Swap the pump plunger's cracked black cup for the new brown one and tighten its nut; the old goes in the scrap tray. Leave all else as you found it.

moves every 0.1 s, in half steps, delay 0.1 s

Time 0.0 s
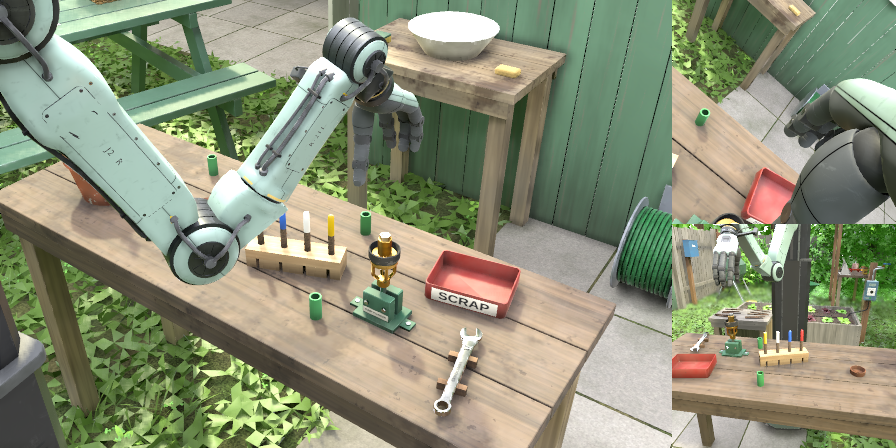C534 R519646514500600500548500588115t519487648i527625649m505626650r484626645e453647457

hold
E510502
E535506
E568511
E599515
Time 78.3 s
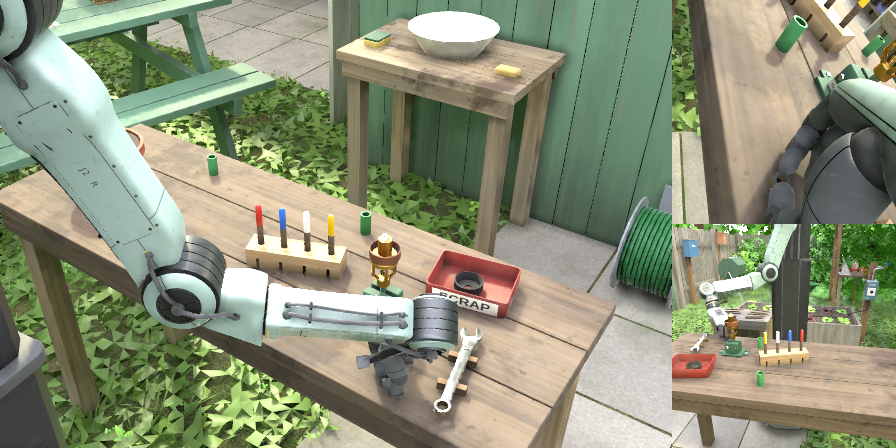C534 R522727465500600499474500597003t522538629i525568631m508552584r486549574e451650437

R500454503500498500500
R503428510m500500496r500501497
R508410521500498500500
R514406535501496502500i502492495m500501497r500501497
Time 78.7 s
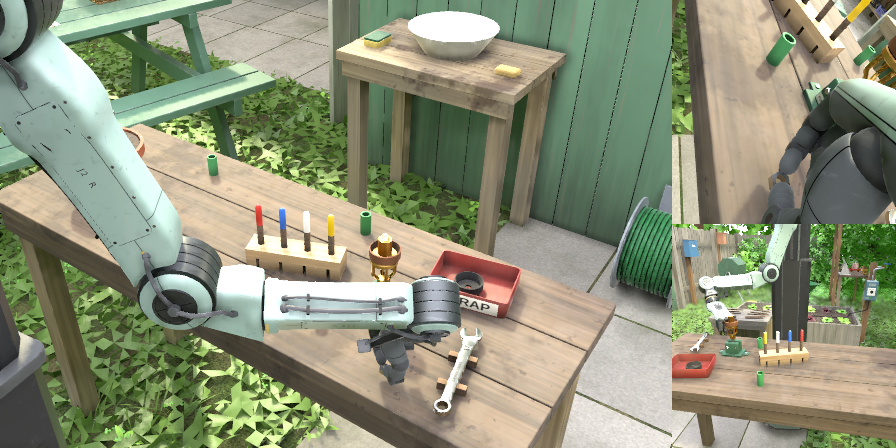C534 R522714467501600499473501596003t522538629i524568632m508552578r486550570e450650438

R520410550501494502500
R524414559501494502500
R524416562501494502500m500501499r500501499
R524418565500494500500
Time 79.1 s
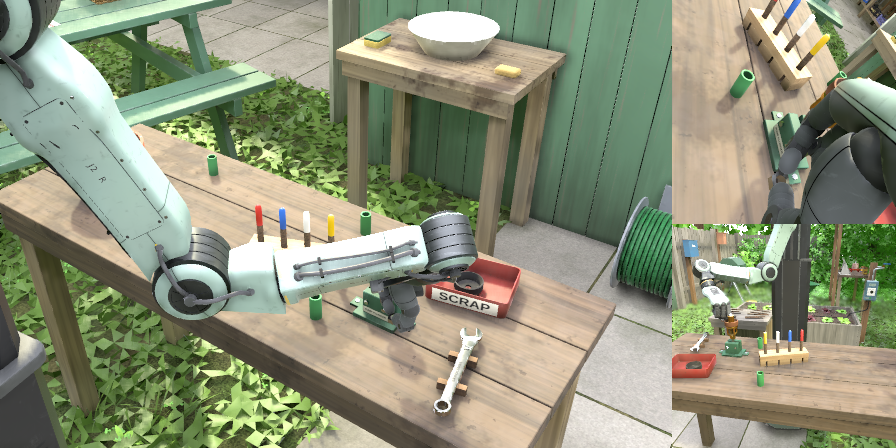C534 R526697476500600500470500595004t522538629i525568631m508553576r486551568e455648441

R520422567500492500500
R509432576501490502500
R498448587501488502500
R483472590500486500500
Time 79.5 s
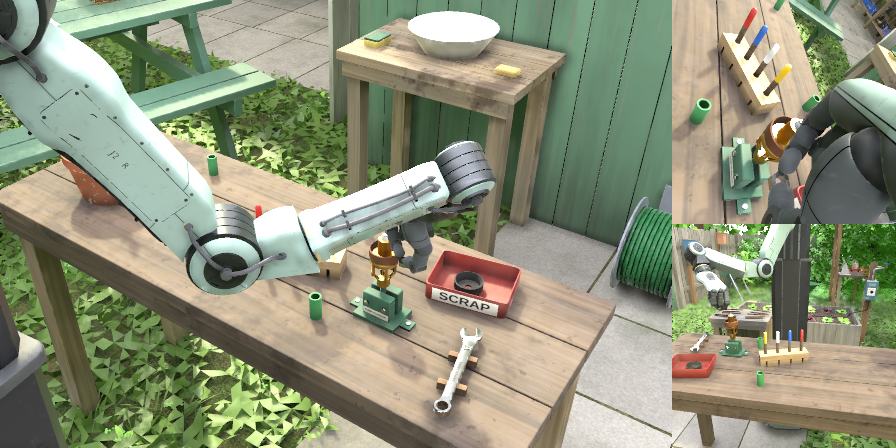C534 R530680492500600500463500593004t522538629i525568631m508554576r486551567e464643448

R470492587500486500500
R470506567503490500500
R478508541503494500500
R489506516
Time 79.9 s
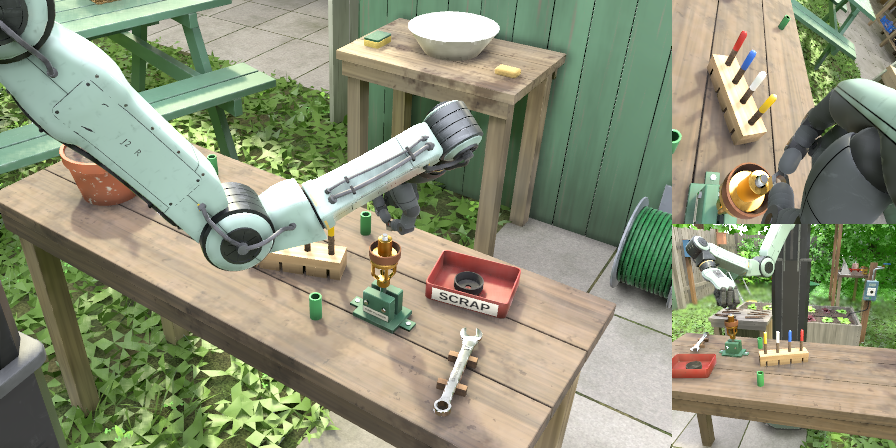C534 R525677510500600499455501589004t522538629i525568631m508554576r486551567e466640456

hold
R500500500
hold
hold
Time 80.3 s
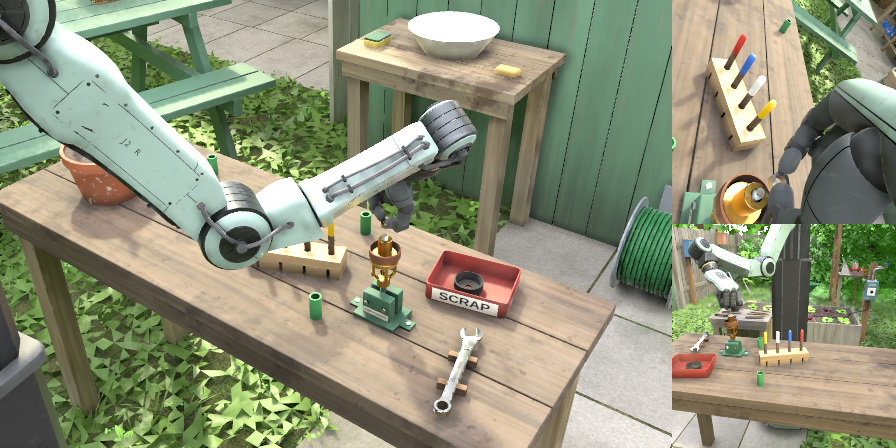C534 R524677512500600500454500589004t522538629i525568631m508554576r486551567e465641457

hold
R501504494496498501500
R500508490491498502500
R499510488491500502500
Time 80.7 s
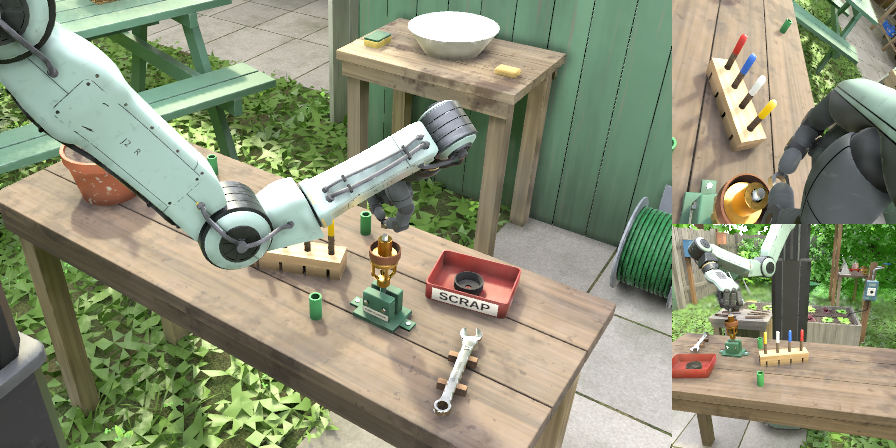C534 R524678512500600499453501588004t522538629i525568631m508554576r486551567e465640457

R497512490491500502500
R498514494494500502500
R500512497
hold
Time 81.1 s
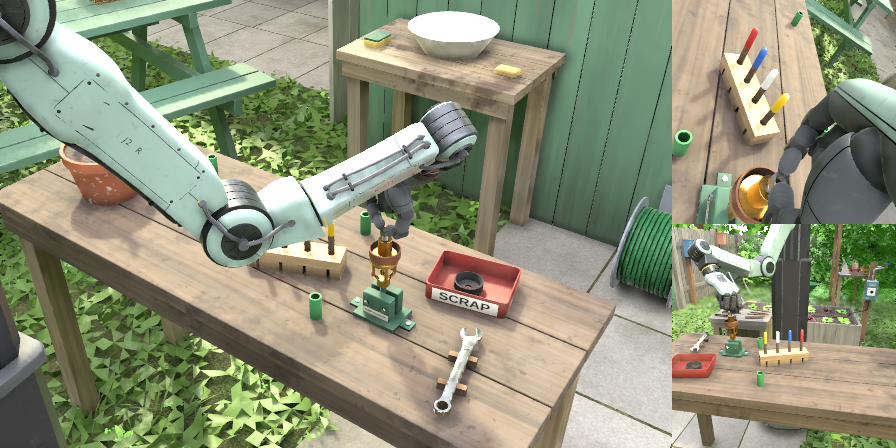C534 R523681510498600493453506588004t522538629i525568631m508554576r486551567e466640458

R500502500499500498500
hold
hold
R500502497499534498500
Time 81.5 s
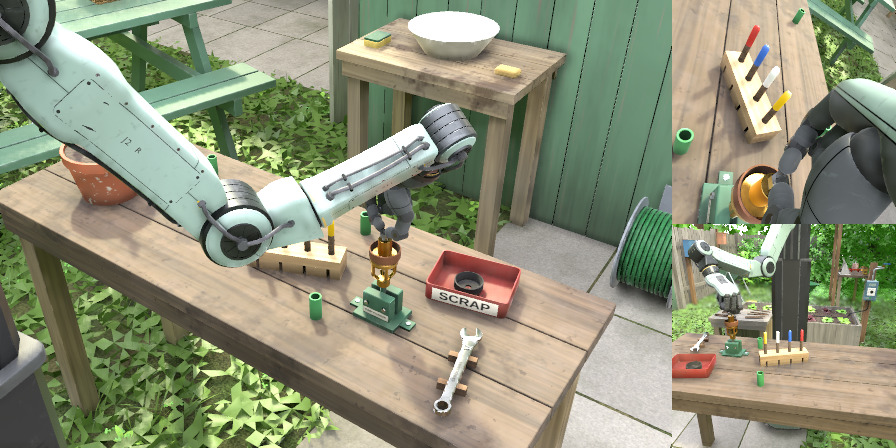C534 R523681510499600492453506588004t522538629i525568631m508554576r486551567e465640458

R502502496499568496500
R502502496500582493500
R499502496500584493500
R499502496500584493500
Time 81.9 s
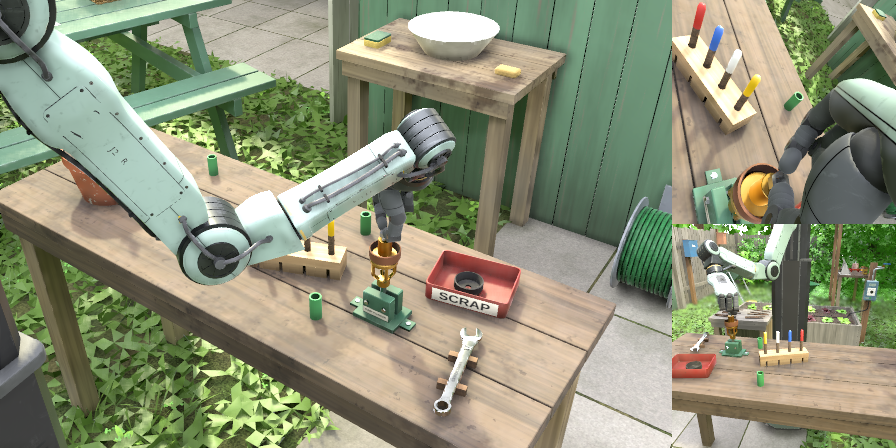C534 R524681509498600492492508599004t522538629i525568631m508554576r486551567e456646454

R499504496498582494500
R498504497498578494500
R496504495500574493500
R496504495500572493500
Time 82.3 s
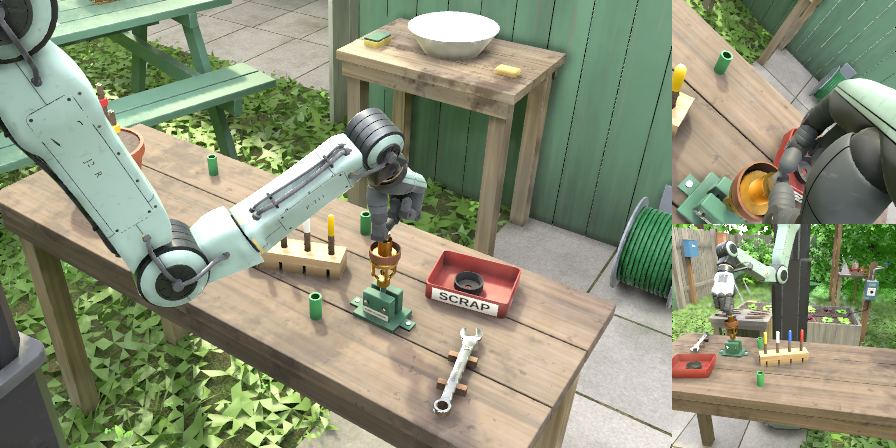C534 R524681508498600492552508585004t522538629i525568631m508554576r486551567e441652450

R496504498498570494500
R496504498498568494500
R496504498498568494500
R494504499498570494500
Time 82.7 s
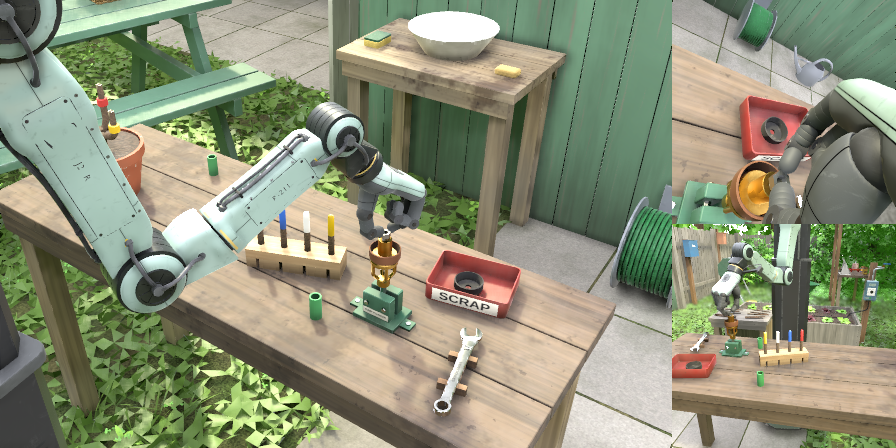C534 R524681508498600492588505546004t522538629i525569631m508554576r486551567e434654450

R494504499498570494500
R496504501498570494500t502507497i501493497
R496504501498574494500t500503499i500497499
R496504501498578494500t500499500i500500499
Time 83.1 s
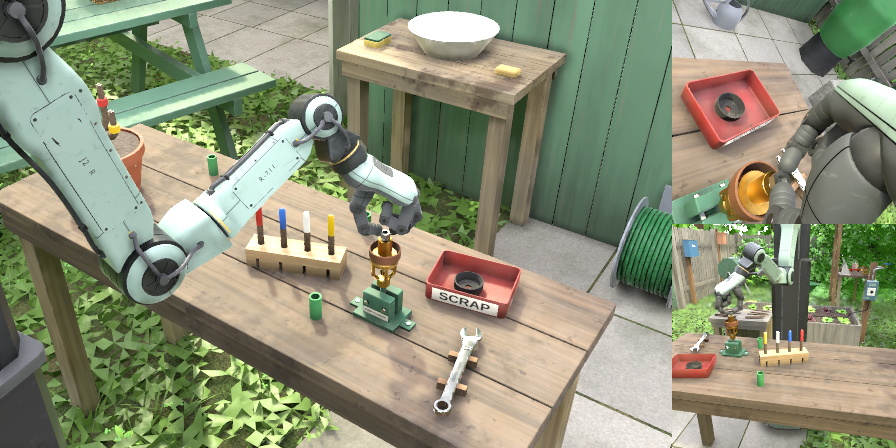C534 R524681507498600493600501495004t522539629i525569631m508554576r486551567e434653455

R497504502498558497500i500501500
R497502502497526500500
R498500501t500498500i500501500
Rt500497500i500502499
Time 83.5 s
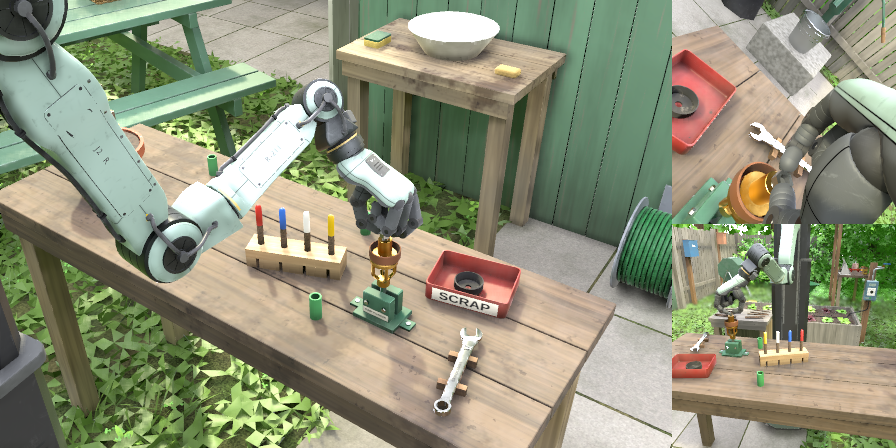C534 R523682508498600492589498455005t521538629i525570631m508554576r486551567e438651462

Rt500494500i499508499m500499503r500499502
Ri498510499m500498508r500499506
R500500500502500499500t501497500i499507500m500498509r500497508
R499500498508500497500t501501500i499502500m500499508r500498508
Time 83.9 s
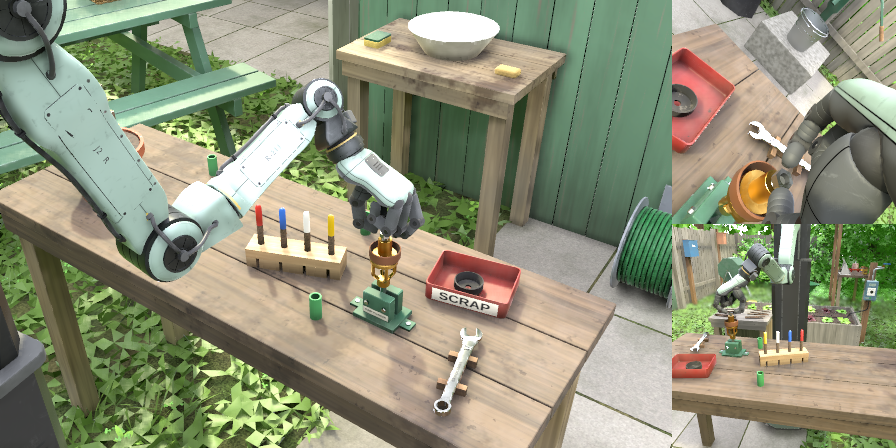C534 R523682507498600492589498455013t521533629i524578630m508553579r486550570e438651463

R499500496515500496500m500500506r500499506
R499500496513500498500t500501500
Rm500501502r500500502
Rm500501501
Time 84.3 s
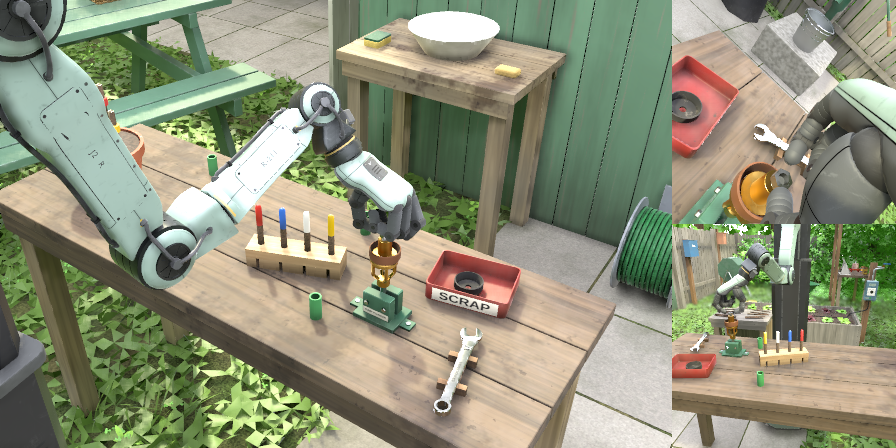C534 R523682507500600500589500455013t522533629i523580630m508552588r486549579e436652459

Rm500500501
R501500502500498500500t500498500i500501500
R500500500500474500500t500495500i499505500
R502500499500446500500t500492500i499508500
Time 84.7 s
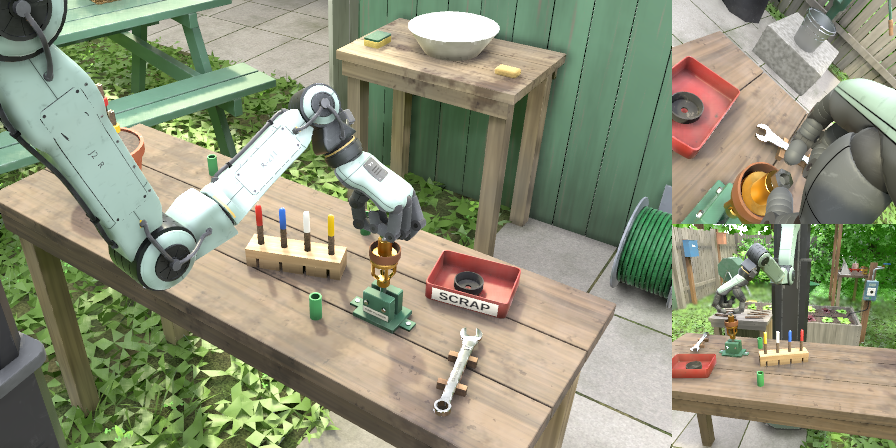C534 R523682508500600500591500458015t522532629i523580630m508552589r486548579e435652458

R502500499500432500500t499490502i498510502
R502498499500428500500t498491505i498508505
R501500502502430499500
R501500502502434499500
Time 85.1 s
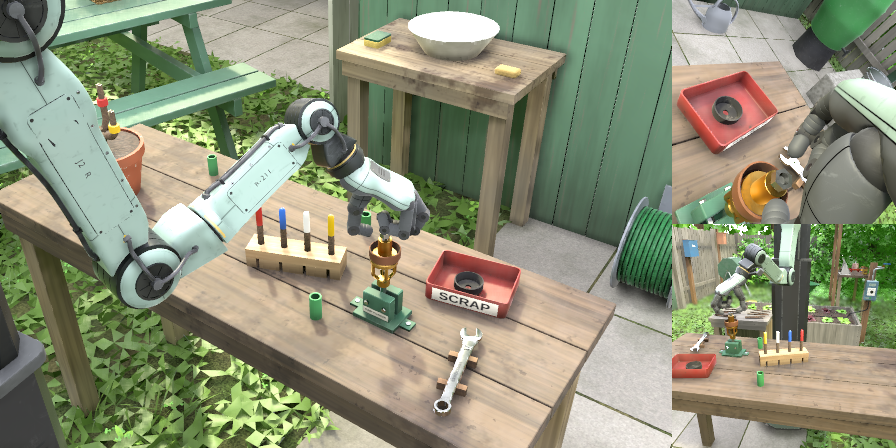C534 R523682507500600499600500501030t521522631i521591633m508552590r486548579e431654451

R501500502502436499500t499499501
R500500503502438499500
R473498508500460500500t501500500
R442498513501486502500t501500500
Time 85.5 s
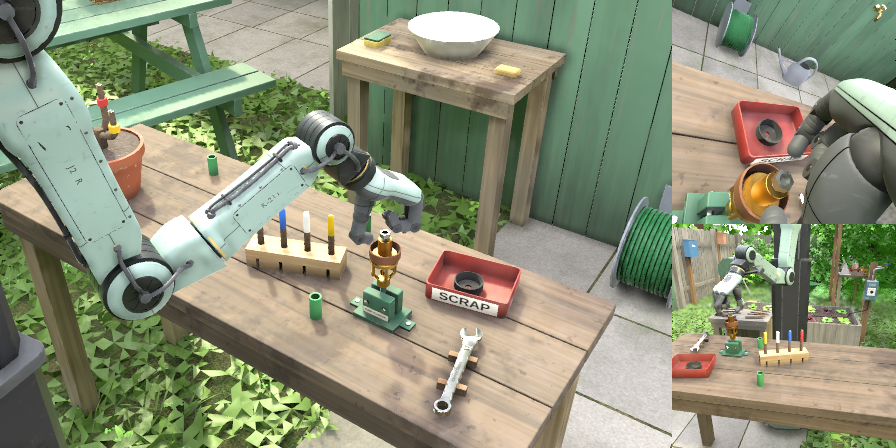C534 R523682508500600500587500549034t520520634i521593635m508552590r486548579e430655447

R436500501
R447500480500500500500
R483500478
R520500490
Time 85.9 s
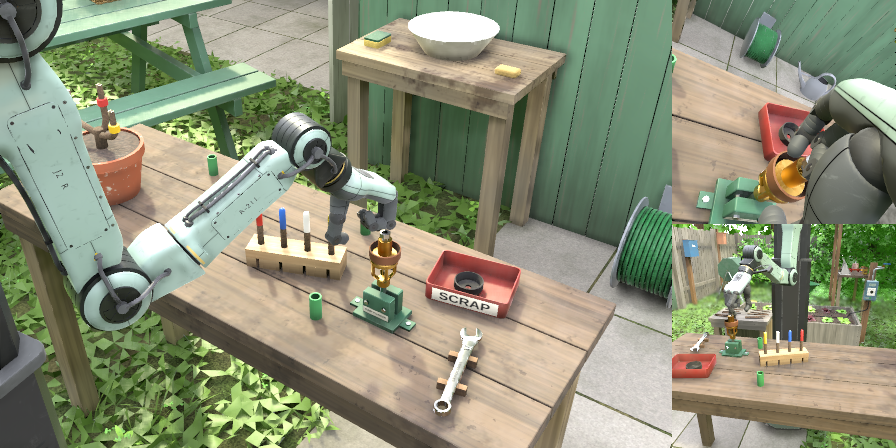C534 R511682507500600500584500555034t521520634i521593635m508552590r486548579e422656443

R534502499
R532502496
R529502486i498505501
R522502476i498504501
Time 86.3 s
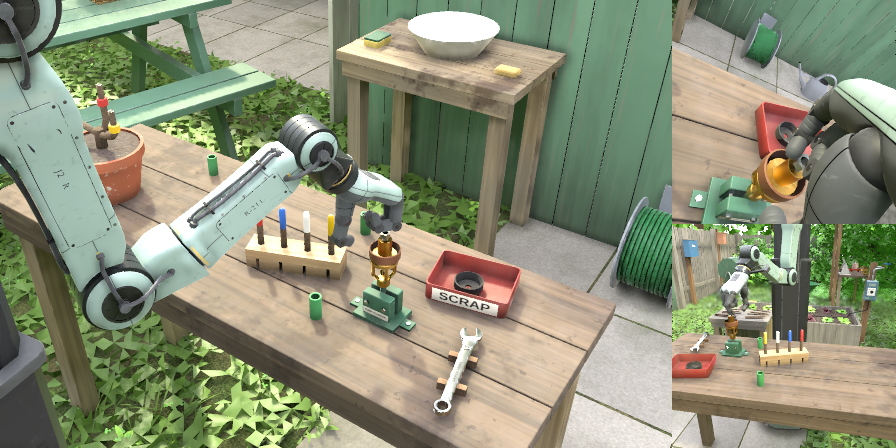C534 R515681507500600500583500556033t521520634i522590635m508552590r486548579e425656444

R510502470
R497500470
R487500472i500496499
R476500478
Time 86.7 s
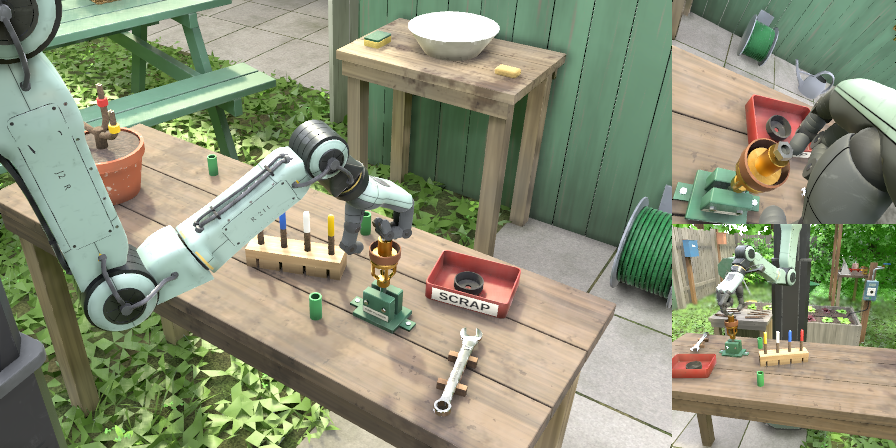C534 R518682501500600500584500555036t521519634i520597636m508552590r486548579e425656443

R463500490i500495499
R451502504i500496500
R466502528i500498500
R494500549i499500500
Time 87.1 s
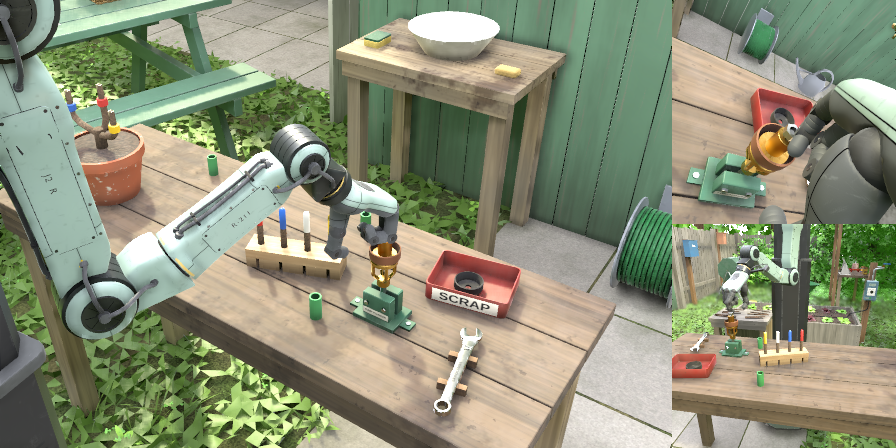C534 R511682499500600500584500554033t521520634i521592635m508552590r486548579e418657440

R518500541i500501500
R533502518
R534500499
R528498494
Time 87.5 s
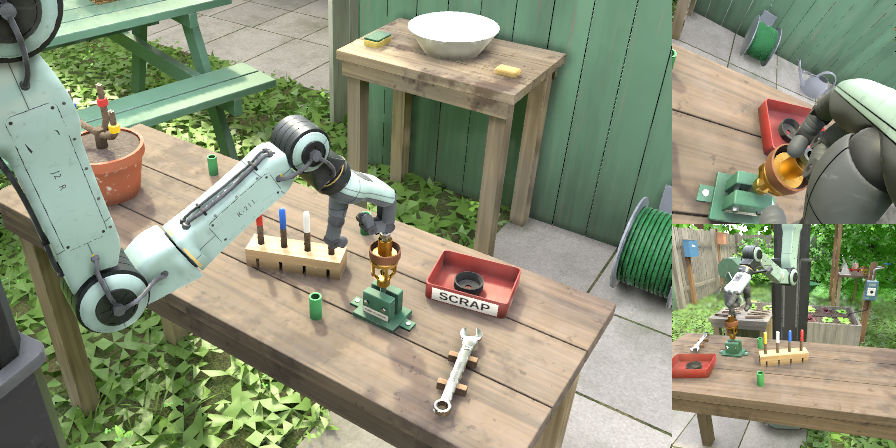C534 R513682507500600499584500555033t521520634i521592635m508552590r486548579e423656443

R525498486i499502500
R520500477
R510500470
R497500470i499497500
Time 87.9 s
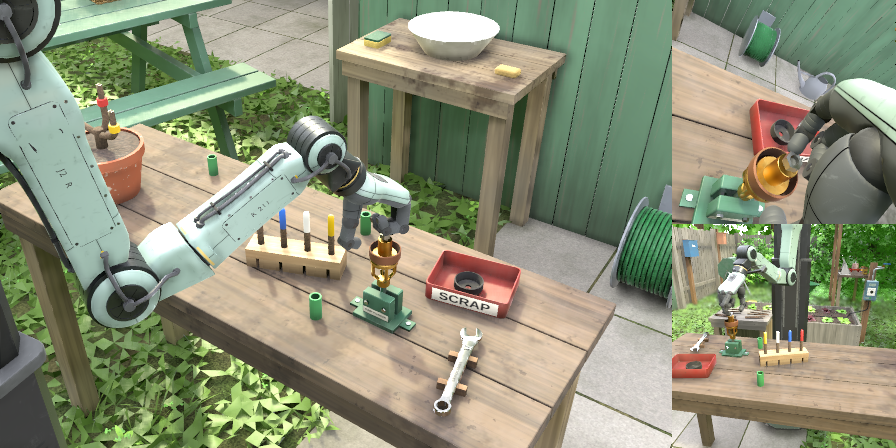C534 R518682505500600500583500555035t521520634i521595635m508552590r486548579e426656444

R484500472
R473500478i500496500
R460502490i500495499
R451502504i500496499
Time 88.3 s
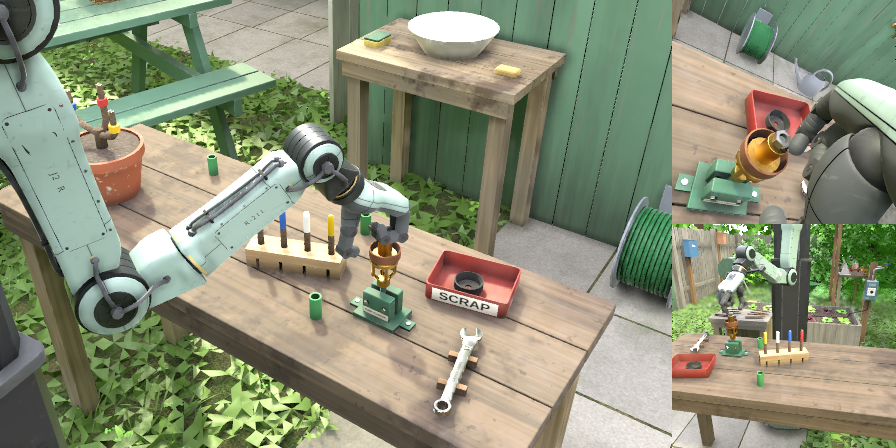C534 R516682499500600500584500554035t521520634i520594636m508552590r486548579e422656442

R466502528
R494500549i500501500
R520500540
R532500516
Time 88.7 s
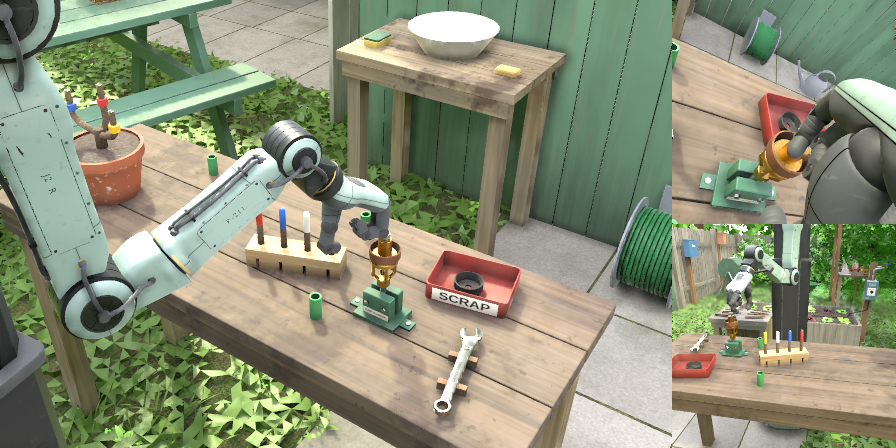C534 R510682506500600500584500555033t521520634i521591635m508552590r486548579e421656442

R534500499
R528500494
R524500485i499502501
R520500477
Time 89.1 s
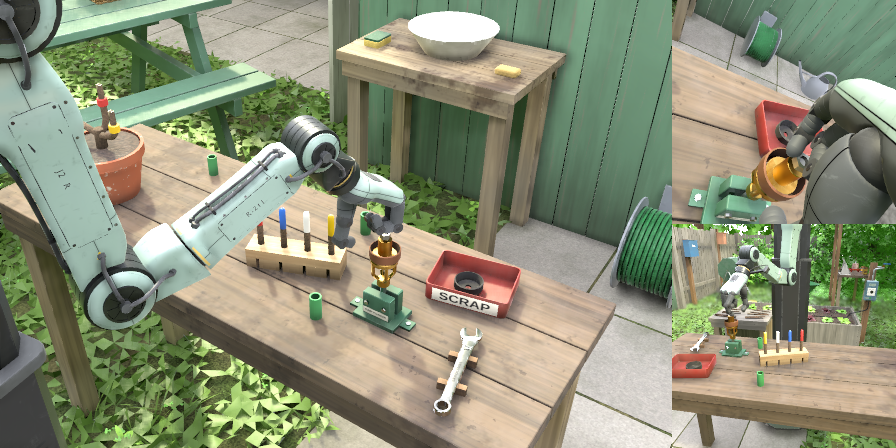C534 R516682507500600500583500555033t521520634i522592635m508552590r486548579e425656444

R511500472i498499500
R497500470
R484500472i499496499
R473500478i500496499
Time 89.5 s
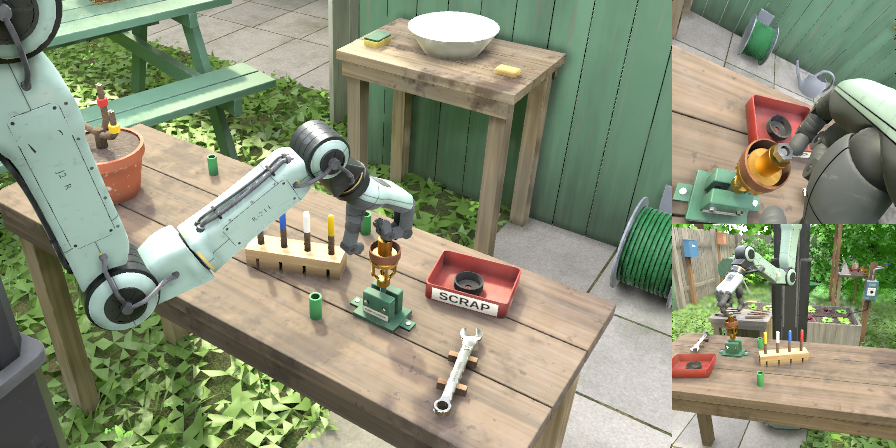C534 R519682501500600500584500555035t521520634i520596636m508552590r486548579e425656443

R462500489i500495499
R450500503
R464502529
R494502549i500501500
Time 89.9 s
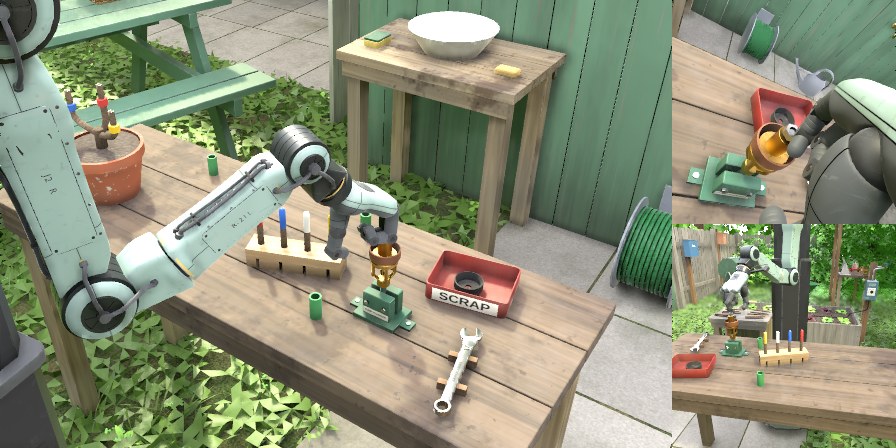C534 R511682499500600500584500554033t521520634i521591635m508552590r486548579e418657439

R520500540
R534500515
R534498499
R528498494
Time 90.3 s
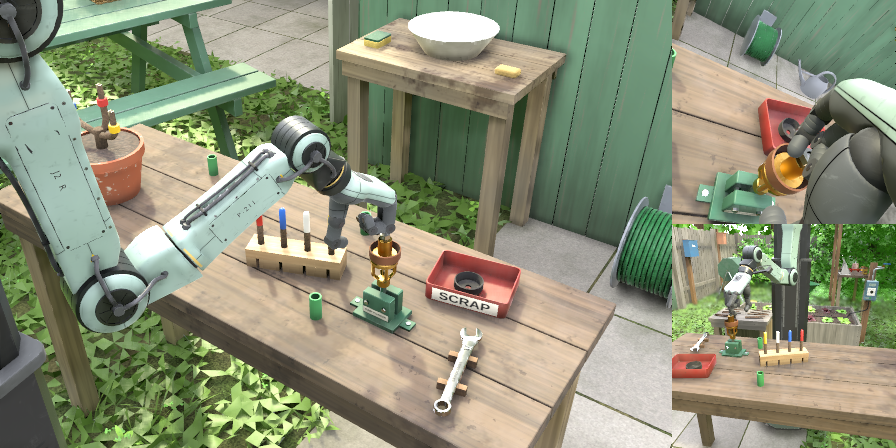C534 R513682506500600500584500555033t521520634i521592635m508552589r486548579e423656443

R525500486
R520500477i498502500
R510500470
R497500470i499498500
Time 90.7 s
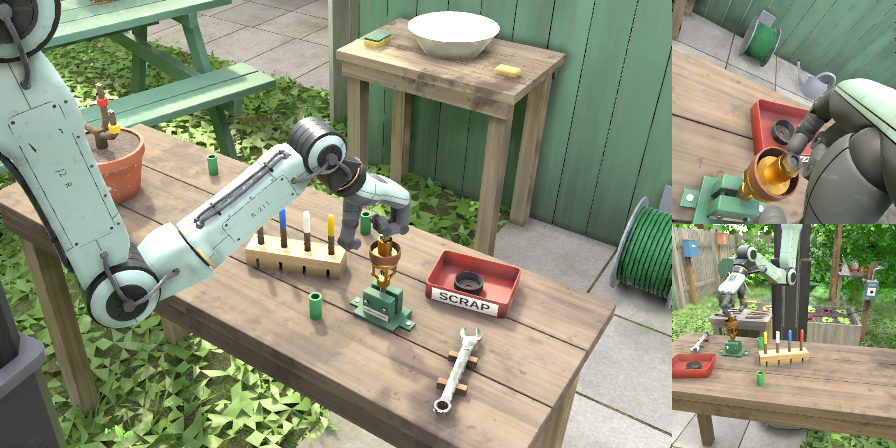C534 R518682505500600500583500555035t521520634i521595635m508552589r486548579e426656444

R484500472i500497500
R473500478i500496500
R460500490i500495500
R451502504
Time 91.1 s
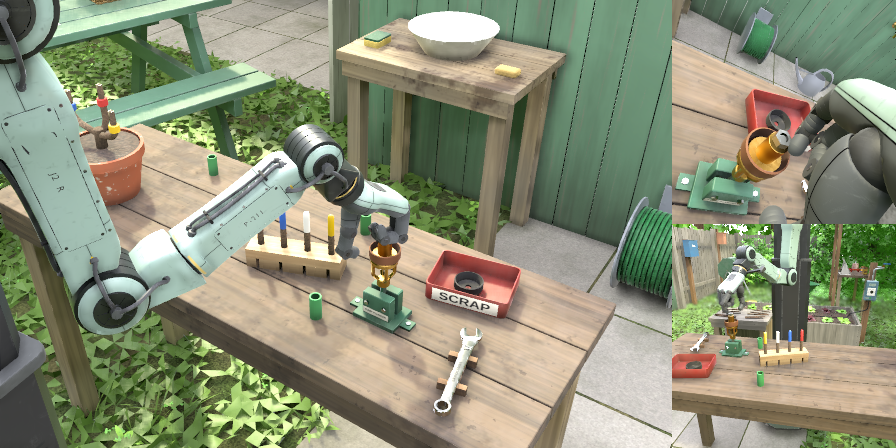C534 R516682499500600500584500554034t521520634i521594635m508552589r486548579e422656441

R466502528
R496500548i500501500
R520500540
R532502516
